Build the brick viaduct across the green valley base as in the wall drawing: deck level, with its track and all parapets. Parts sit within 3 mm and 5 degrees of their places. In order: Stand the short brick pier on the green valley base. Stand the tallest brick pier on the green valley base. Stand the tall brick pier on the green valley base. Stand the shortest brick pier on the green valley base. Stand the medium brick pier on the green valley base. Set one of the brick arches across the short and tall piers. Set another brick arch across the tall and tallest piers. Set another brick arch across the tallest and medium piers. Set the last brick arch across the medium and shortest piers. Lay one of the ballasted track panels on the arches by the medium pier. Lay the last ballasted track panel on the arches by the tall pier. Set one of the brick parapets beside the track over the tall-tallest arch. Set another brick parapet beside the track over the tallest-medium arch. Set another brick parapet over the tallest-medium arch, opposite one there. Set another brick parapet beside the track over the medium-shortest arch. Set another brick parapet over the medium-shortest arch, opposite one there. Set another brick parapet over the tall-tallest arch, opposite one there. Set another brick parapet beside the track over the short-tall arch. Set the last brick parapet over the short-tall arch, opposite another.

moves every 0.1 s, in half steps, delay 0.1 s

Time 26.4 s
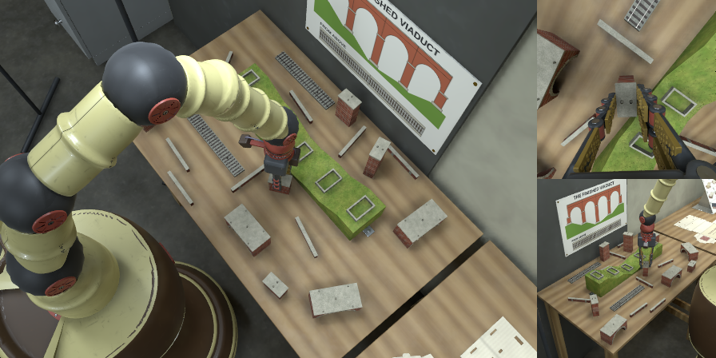C568 R499805377500600500525500597031e452647345

R500488497
R503470497
R510450493500494500500
R520436487500488500500
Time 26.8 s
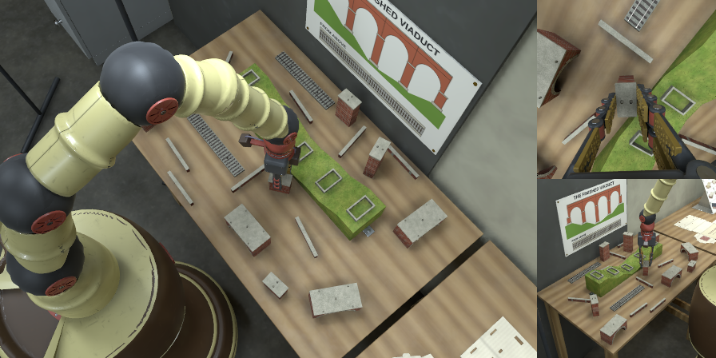C568 R499802377501600500525500597031e451645344

R536436481500480500500
R555446474500472500500
R564460469499466501500
R568466468499464501500
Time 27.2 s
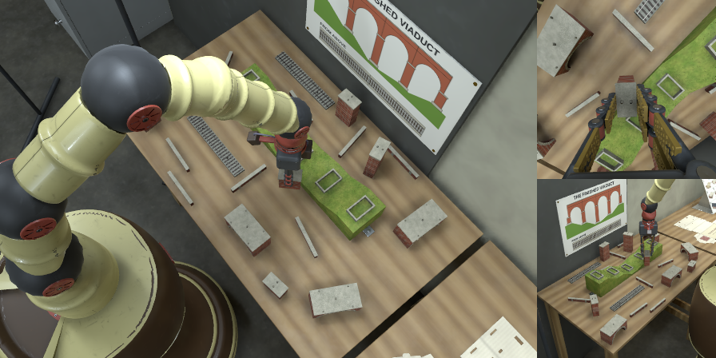C568 R507790374501600500511500599031e449640338

R567470466500464500500
R567468466501464499500
R565470468499462499500
R568472468499462499500
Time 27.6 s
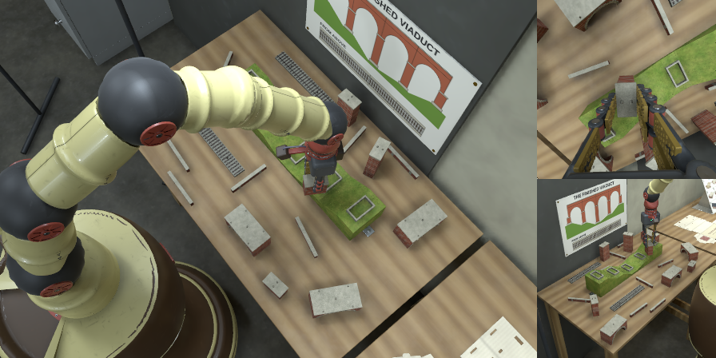C568 R522784367500600501483499599031e454640334

R568480468499464499500
R567486469500464497500
R562492470500464497500
R558498472499468499500
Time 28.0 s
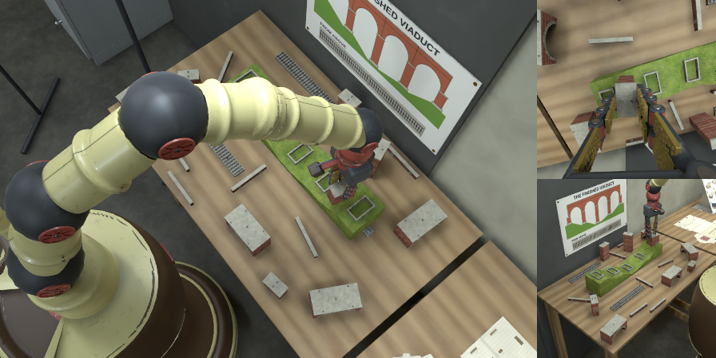C568 R537779360500600500456500590031e461643330

R545504478499474499500
R530508486500482500500
R515506492501490499500
hold
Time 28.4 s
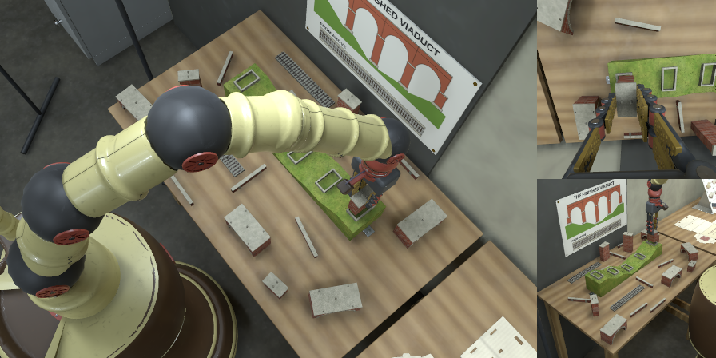C568 R547781355499600500439500579031e468648329

R496496498499500499500
hold
hold
R497504500
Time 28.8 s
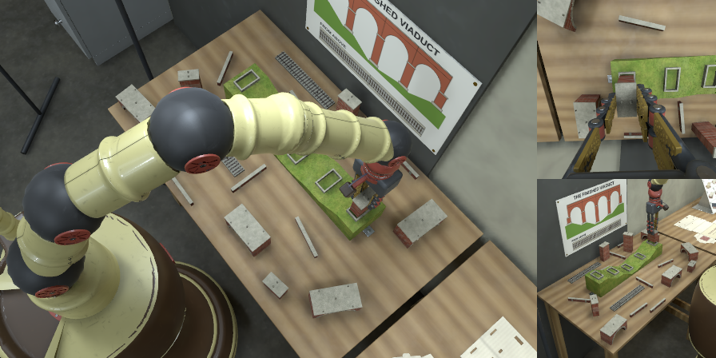C568 R548781355500600500438500578031e468649329

R496510501
R494512500
R497508500
R497508500
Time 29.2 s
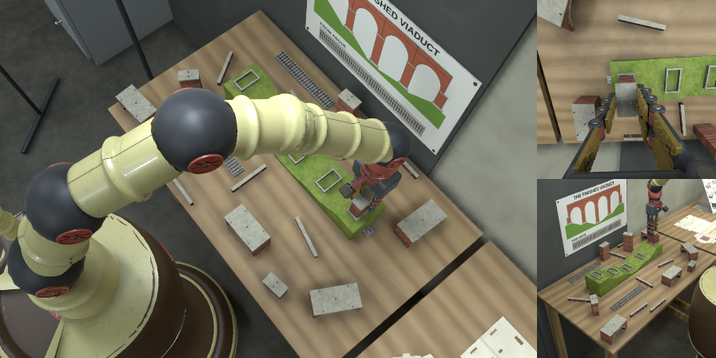C568 R548784355500600500438500579031e469650329

R497508500
R497508500
R497504500
R497500500
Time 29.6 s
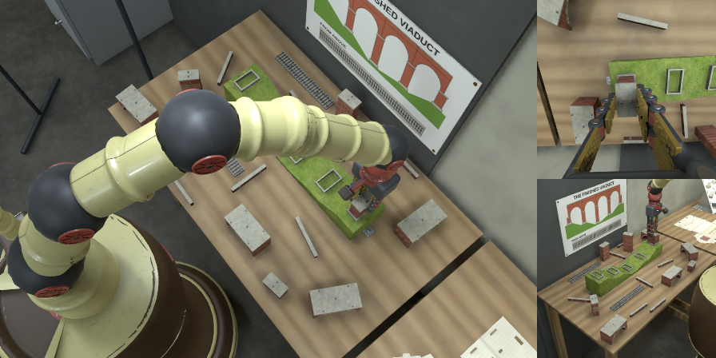C568 R548786355500600500438500579031e470651329

hold
hold
R497500500500500500511
hold
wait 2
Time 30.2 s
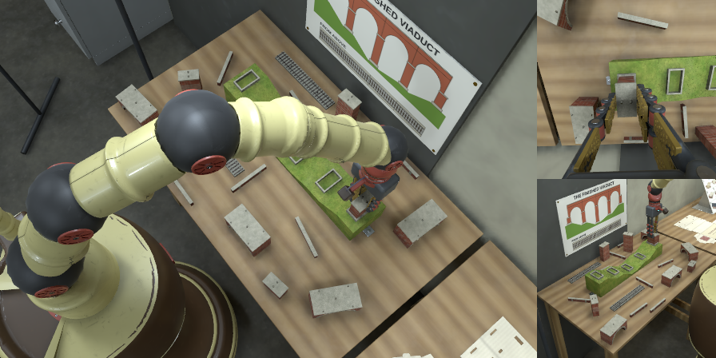C568 R548786355501600500438501579031e470651329

hold
hold
hold
hold
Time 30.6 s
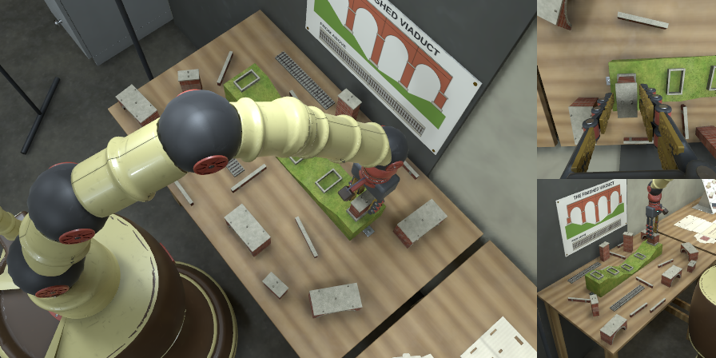C568 R548787355501600500438500579042e470651329

R497486500
R497472500
R499452501
R500436506500498500500
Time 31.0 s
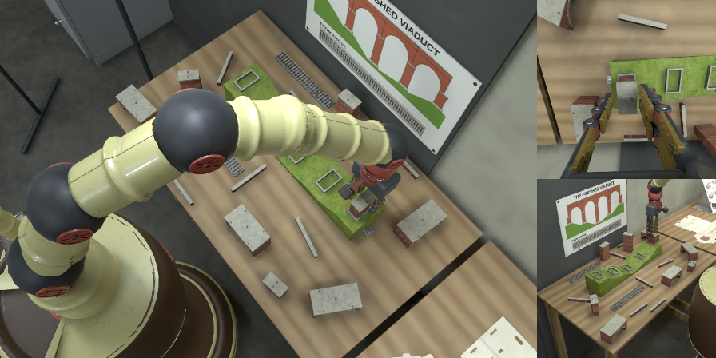C568 R548783355501600500438500579042e469650329

R506436522500494500503
R512450540500488500500
R520470560500482500500
R526488576500478500500
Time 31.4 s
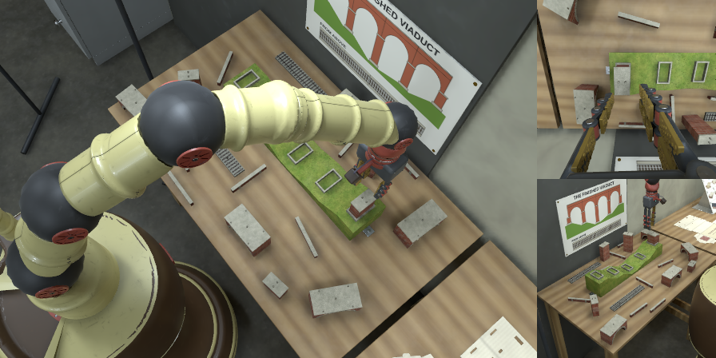C568 R550772361501600500433500574044e466646330

R530502584500476500500
R531506585500476500500
R527510581500476500500
R524516571501478499500
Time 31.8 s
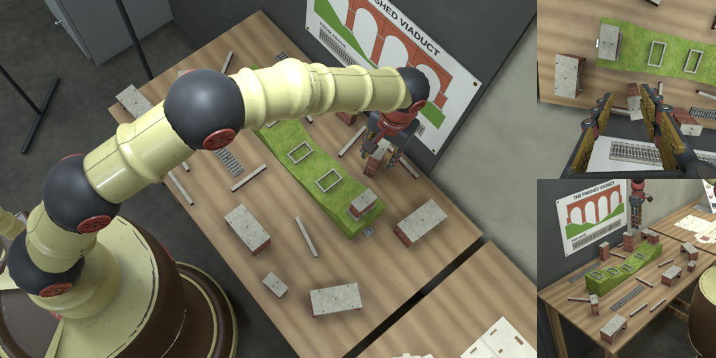C568 R557773379500600500421500561045e471654339

R517522552501484499500
R510520532501490499500
R504514513
hold
